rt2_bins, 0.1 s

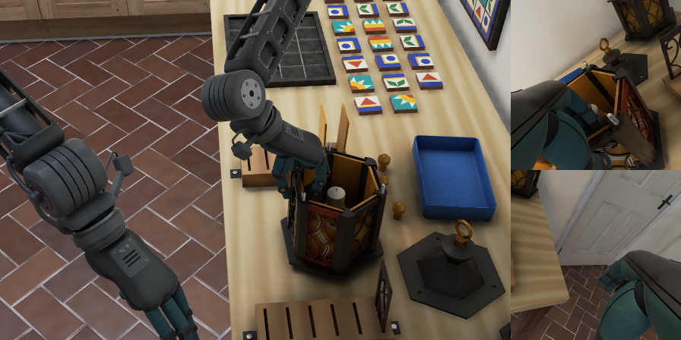R 265 -260 1005, 1 0 -100, 98 17 1, 96, tips 15 -12 123, 21 106 124, 4 106 125, -13 107 122. L 176 80 943, 0 -1 -100, -55 -84 1, 20, tips 15 -29 124, 24 -64 126, 6 -65 125, -10 -40 66. Base. Camera 733 -498 1752, -55 47 -69, 65 76 0

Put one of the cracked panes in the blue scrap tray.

0 128 128 128 128 128 128 0 128 128 128 128 128 128 128 128 128 128 128 128 127 126 128 128 128 128 200 128 128 128 128 128 128 128 128 128 128 128 128 128 128 128
